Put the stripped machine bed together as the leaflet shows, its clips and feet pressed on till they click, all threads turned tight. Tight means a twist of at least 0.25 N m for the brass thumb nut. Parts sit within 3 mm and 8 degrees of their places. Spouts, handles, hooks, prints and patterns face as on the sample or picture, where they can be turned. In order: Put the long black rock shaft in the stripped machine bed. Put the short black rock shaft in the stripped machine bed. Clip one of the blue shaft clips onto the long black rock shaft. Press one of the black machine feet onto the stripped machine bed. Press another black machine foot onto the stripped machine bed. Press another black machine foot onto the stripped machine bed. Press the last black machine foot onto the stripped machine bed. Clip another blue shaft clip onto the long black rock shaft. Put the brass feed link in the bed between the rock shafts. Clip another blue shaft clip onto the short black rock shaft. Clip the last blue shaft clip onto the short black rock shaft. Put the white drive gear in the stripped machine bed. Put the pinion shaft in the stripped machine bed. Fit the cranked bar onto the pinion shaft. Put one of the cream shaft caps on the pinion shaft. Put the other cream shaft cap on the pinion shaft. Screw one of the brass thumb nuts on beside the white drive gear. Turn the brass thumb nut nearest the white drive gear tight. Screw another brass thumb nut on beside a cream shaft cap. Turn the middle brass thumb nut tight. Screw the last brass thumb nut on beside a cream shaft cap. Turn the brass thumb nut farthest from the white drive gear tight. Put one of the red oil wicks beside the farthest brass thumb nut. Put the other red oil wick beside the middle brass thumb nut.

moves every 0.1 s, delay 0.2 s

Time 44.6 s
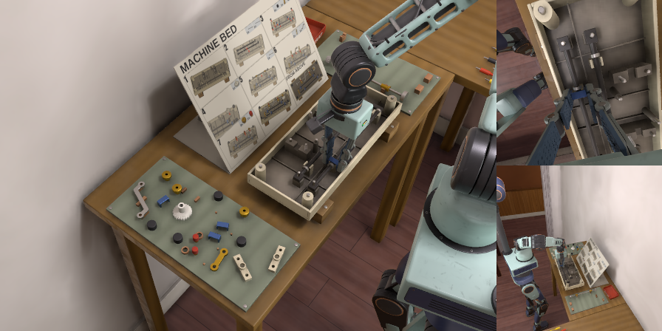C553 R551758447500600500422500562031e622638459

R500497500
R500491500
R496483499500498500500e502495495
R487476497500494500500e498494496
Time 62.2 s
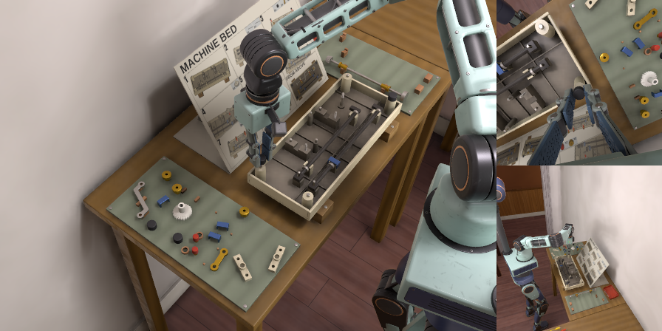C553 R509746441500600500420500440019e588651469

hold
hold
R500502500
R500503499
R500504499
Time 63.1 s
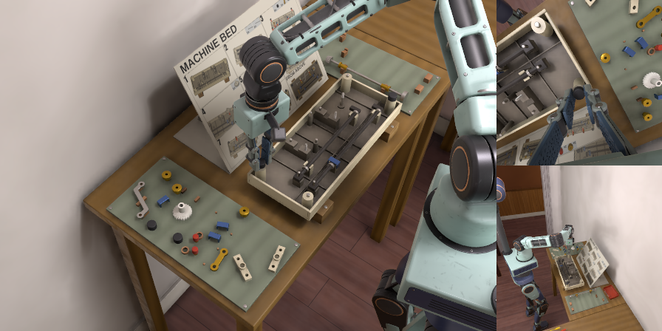C553 R509749440500600500420500440019e587652469

R500511500
R500516500e497510504
R500520500e496513504
R500519500
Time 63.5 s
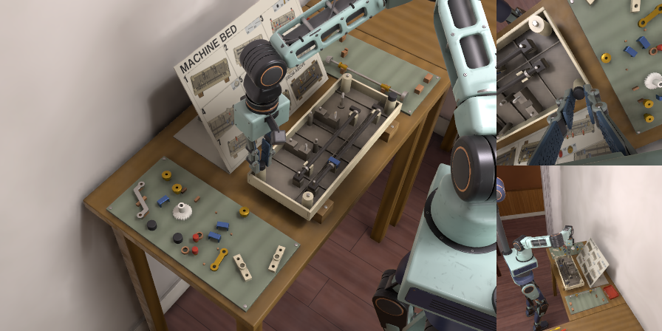C553 R509751440499600500420500440019e586653469

R500517500
R500516500
hold
hold
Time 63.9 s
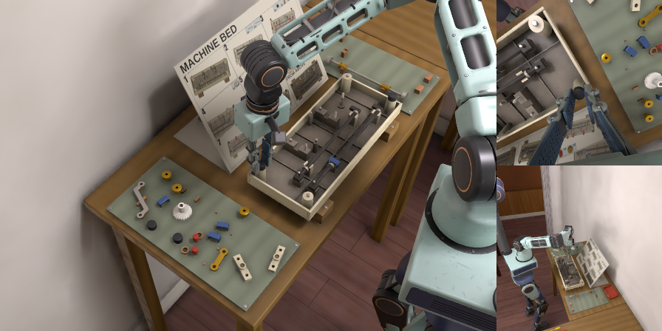C553 R509751440499600501420500440019e586653469

R500510500
R500505500
R500502500
R500500500
R500499500
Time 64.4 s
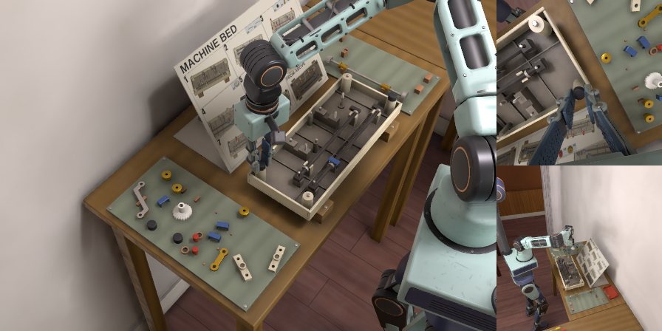C553 R509751440500600500420500440019e587652469

hold
hold
R500502500
R500503500
hold
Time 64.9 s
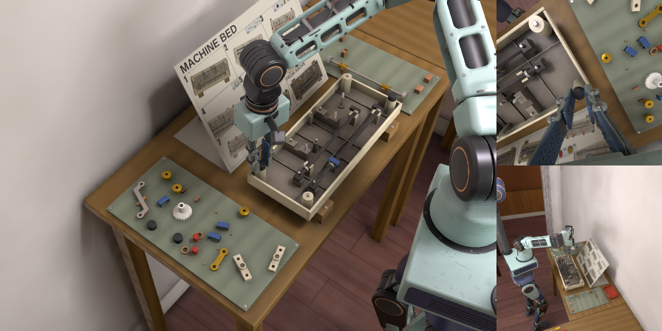C553 R509751440500600501420500440019e587652469

R500502500
R500501500
hold
hold
R500501500499500500516
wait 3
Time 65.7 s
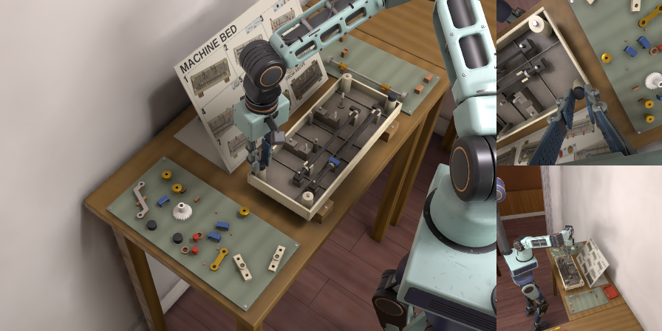C553 R509751440500600500420500440019e586652469

hold
hold
hold
hold
R499497500
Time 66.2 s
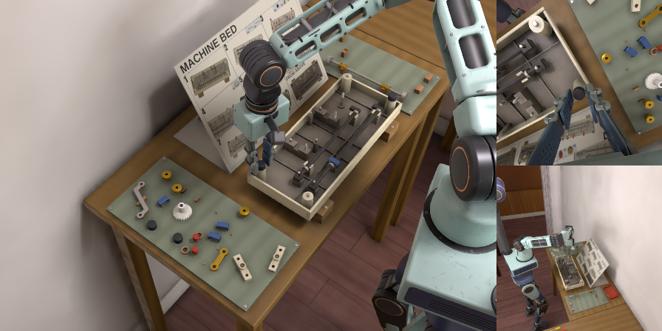C553 R509751440500600500420500440032e587652469

R499491500500499500500e502498500
R494484496501498500500e497496498
R484479488500495500500
R471483478500492500500
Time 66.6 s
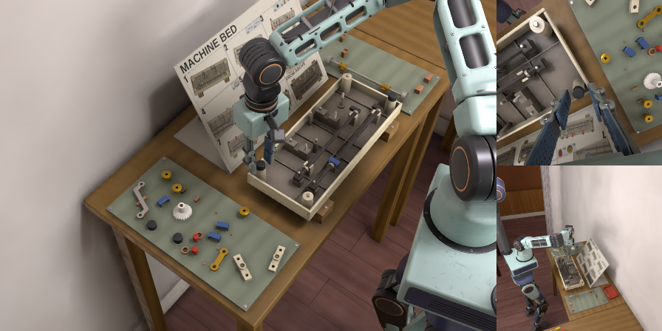C553 R509749440500600500420500440035e587652469

R462494472500491500500e457503491
R458504469500491500500e451511490
R458510469500491500500e450514488
R458514469500491500500e451516485
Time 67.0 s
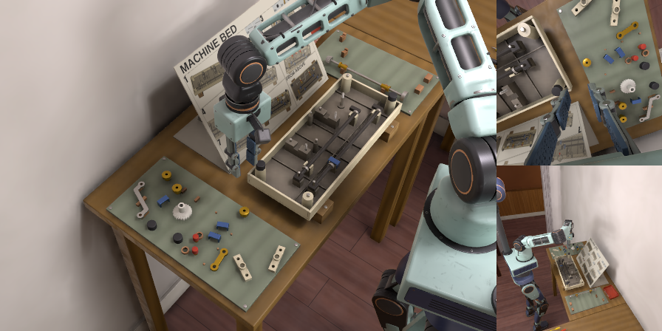C553 R497743432500600500427500432035e575651466

R458517470500491501500e454518483
R460520471500491501500e457520481
R463524472500491501500e461521480
R469526477500492501500e468521482
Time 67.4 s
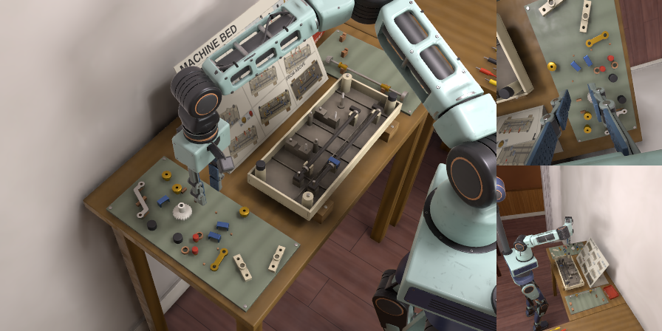C553 R479749418501600500437500422035e553658459

R478525485500494501500e477520487
R487522492500495501500
R494516496
R498509499500499501500
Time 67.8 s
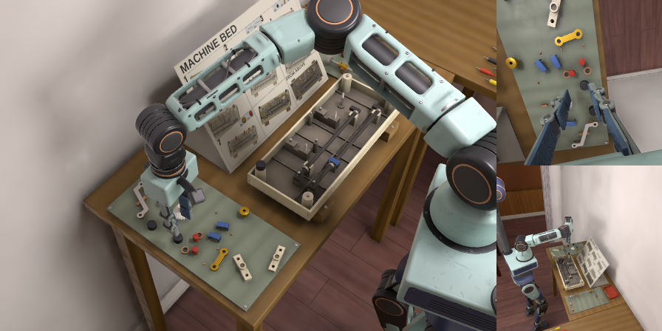C553 R465761408501600500447501415035e537669450

R500503500500499501500
hold
R500500500
hold
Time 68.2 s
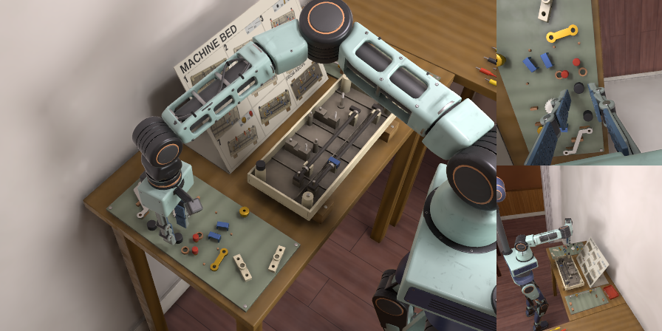C553 R464764407500600500449500414035e536670450

R500502500
R500507500
R500511500
R500514501
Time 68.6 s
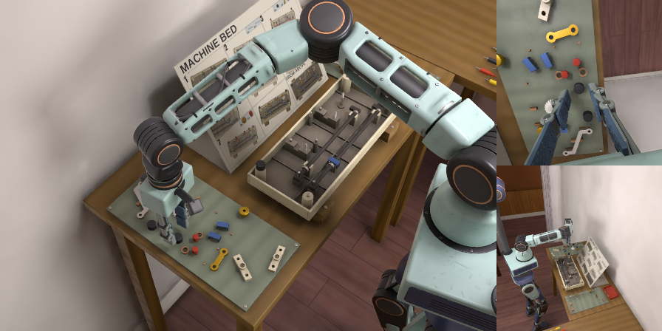C553 R464765407500600500449500414035e536670450

R500513501
R500509500
R500505500
R500502500
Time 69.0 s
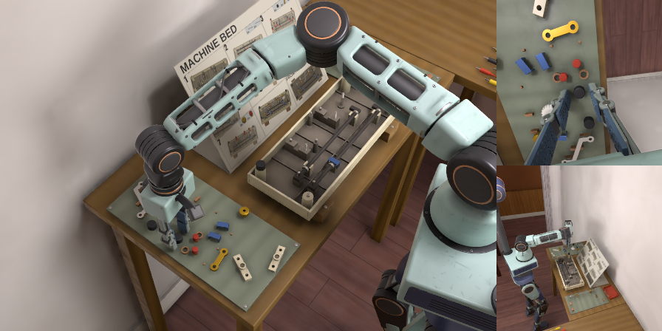C553 R464770407500600500449500414035e536672450

hold
hold
R500500500500500500465
hold
hold
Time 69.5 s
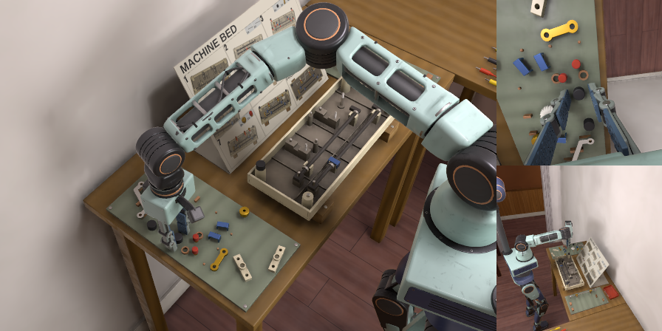C553 R464771407500600500449500414035e535673449

hold
hold
hold
hold
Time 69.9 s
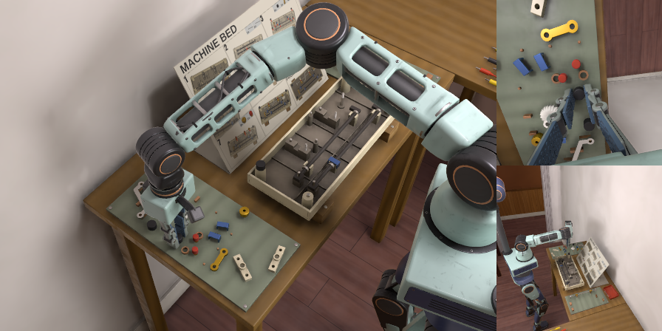C553 R464771407500600500449500414019e535673449

hold
R500496500e502501502
R500490500
R506482501
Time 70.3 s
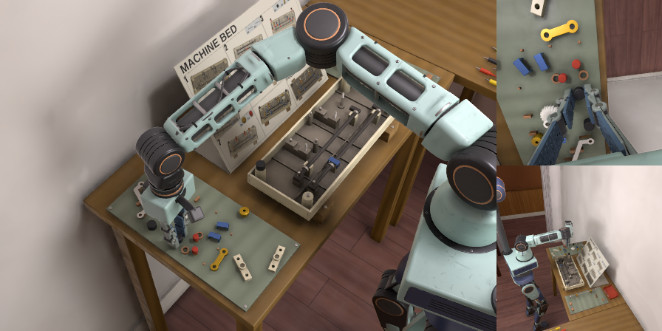C553 R464771407500600500449500414019e535673449

R516472503
R528468506e525476515
R539469507e533476519
R545474508e537477519
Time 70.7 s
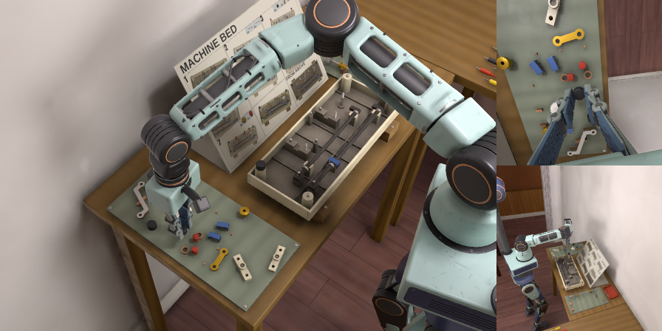C553 R469761408499600500449500414019e539668452

R547477509e540478518
R549480509e542480516
R549482509e544481514
R551484510e546483512
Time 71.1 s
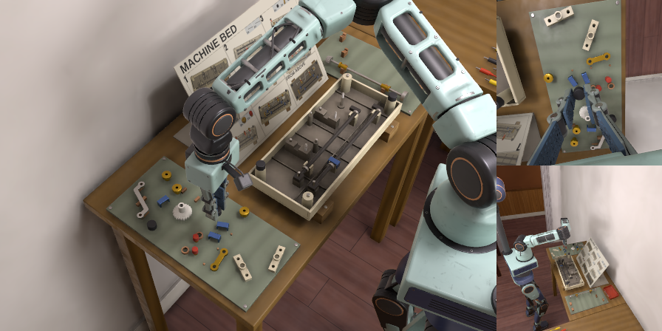C553 R491749412499600500449499414019e560655462

R552486510e549485510
R551489510e550488508
R551491510e551490505
R550497509e550494503
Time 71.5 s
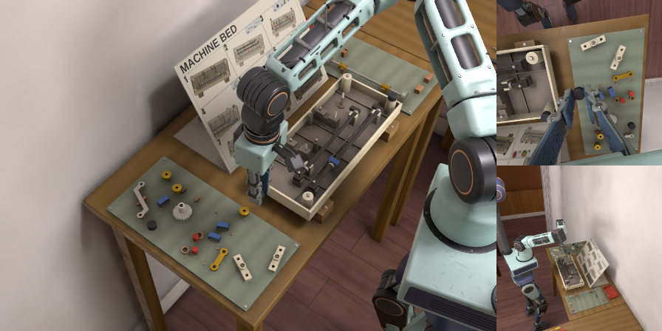C553 R513743417499600500449499414019e582648466

R545505508e545499502
R532511506e531503502
R516513503e512505502
R505512501
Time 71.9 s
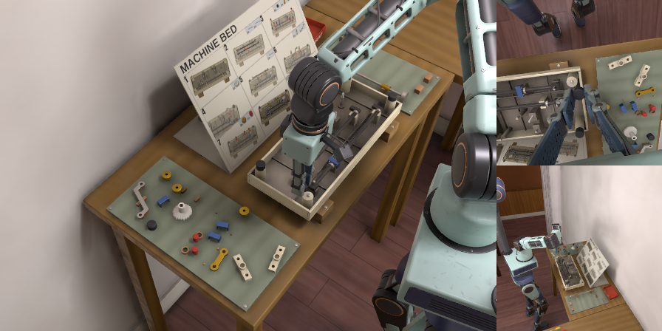C553 R531743420499600500449499414019e599647467

R500507501
R500503500
hold
hold
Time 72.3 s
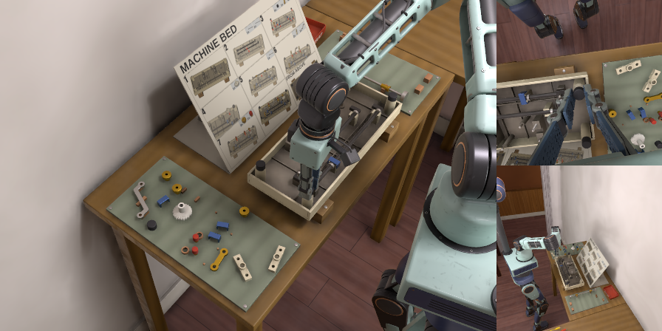C553 R534747421500600500449500414019e601648468

hold
R499502501
R499504501
R500504500
R500503500
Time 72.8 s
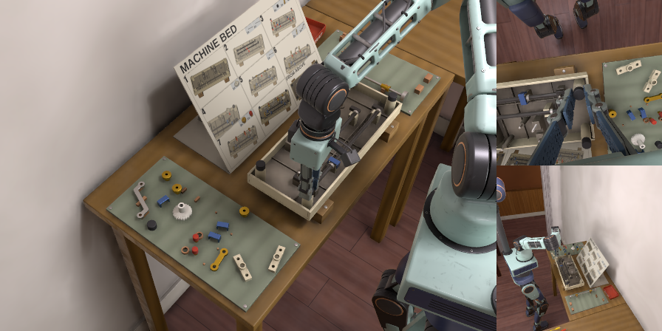C553 R534748421500600500449500414019e601649468

R500505500
R500507500
R500511500
R500512500
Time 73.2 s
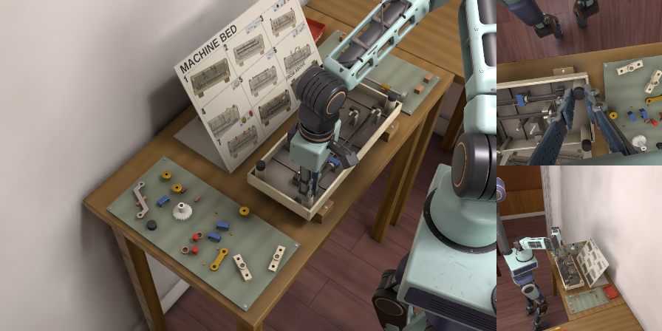C553 R534749421500600500449500414019e601649469

R500516500e494509504
R500520500e493513505
R500519500
R500516500
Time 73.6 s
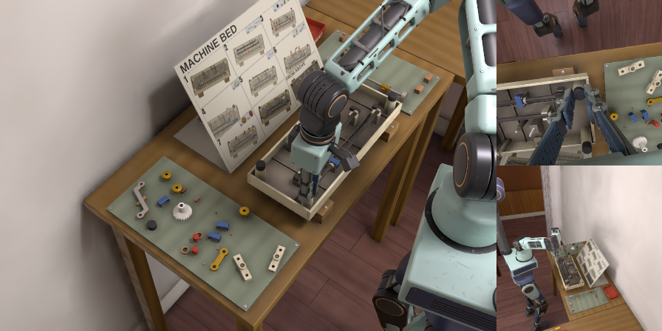C553 R534751421499600500449500414019e600649469

R500514500
hold
hold
R500509500
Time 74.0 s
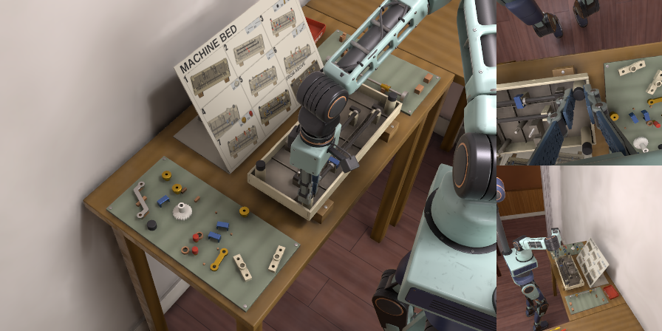C553 R534751421500600500449500414019e599650469

R500505500
R500502500
R500499500
hold
hold
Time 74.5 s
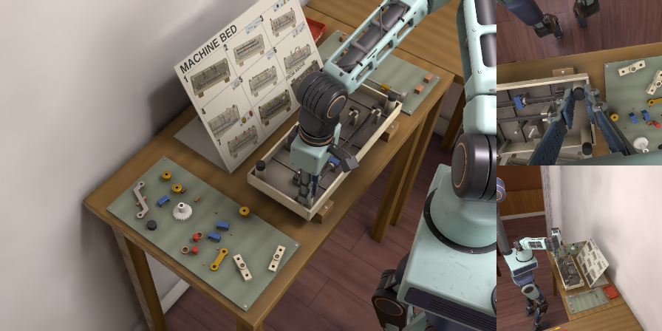C553 R534751421500600500449500414019e600650469

R500501500
R500503500
hold
R500501500
hold
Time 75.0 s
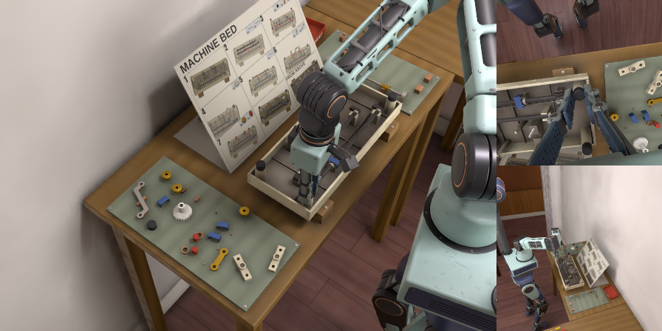C553 R534751421500600500449500414019e600649469

hold
hold
R500501500500500500516
hold
hold
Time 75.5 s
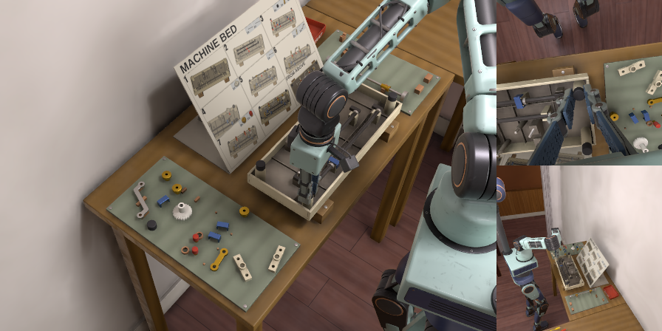C553 R534751421500600500449500414021e600649469

hold
R500499500
R499493500
R497487500e502497499
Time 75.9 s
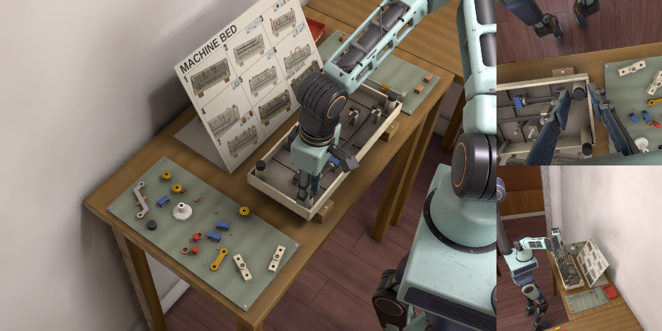C553 R534752421500600500449500414035e600649469

R484483499e490497499
R468481498e474496498
R454487497e459499497
R448496497e452505497
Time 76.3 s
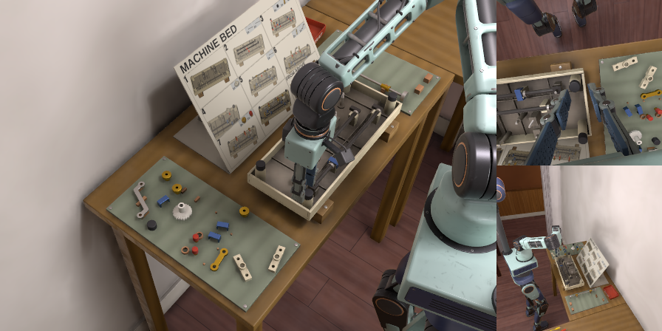C553 R529745421499600500449500414035e599648468

R445501497e449509495
R446504497e452511493
R446507497e453513491
R445509497e454515489
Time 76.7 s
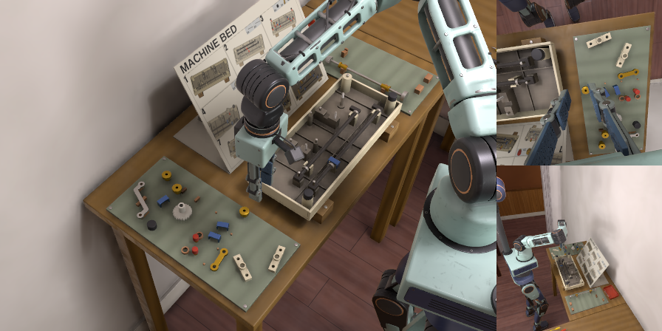C553 R506744419501600500449500414035e579650466

R446510497e456516486
R446512497e458518484
R448514497e460519482
R448516498e460522480
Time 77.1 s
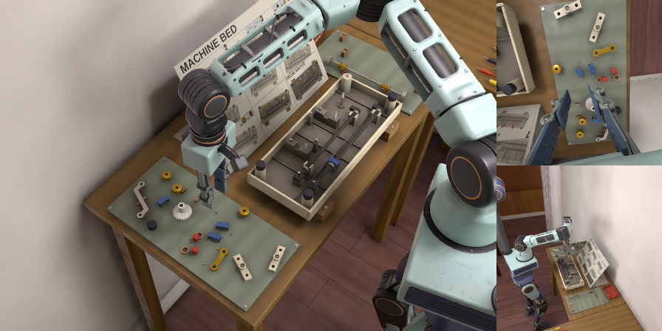C553 R479748417501600500449500414035e553658459

R449518498
R453520498
R462522498
R473522499
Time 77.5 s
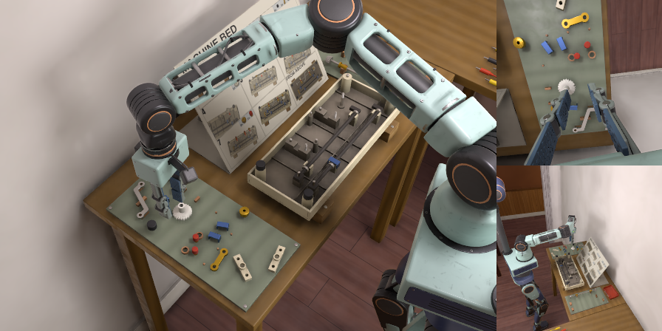C553 R457756416501600499449500414035e536668448

R485518501e490517493
R493513501e496511498
R498506501
R500502500
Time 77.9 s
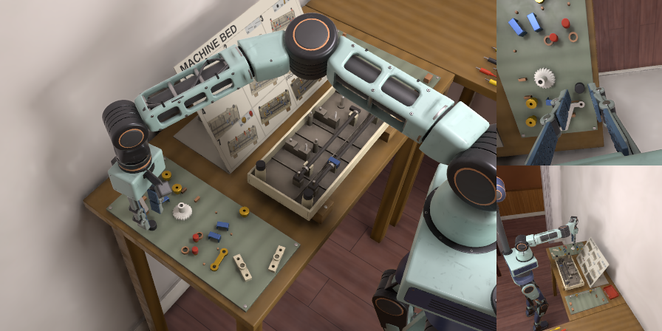C553 R449764415501600500449500414035e530675444

hold
hold
R500504501
R500509500
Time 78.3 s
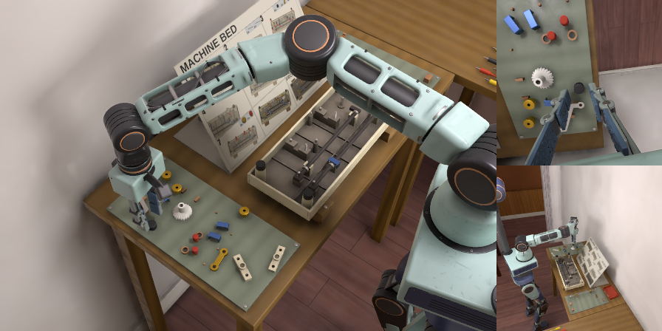C553 R449764415500600500449500414035e530675444

R500514500
R500514500
R499511500
R499507500
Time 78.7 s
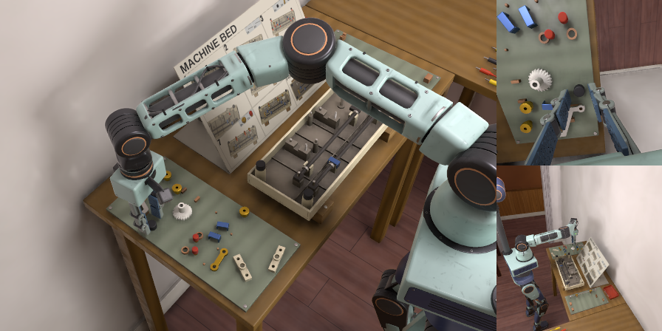C553 R449769415500600500449500414035e529677444

R500503500
hold
hold
hold
R500500500500500500465
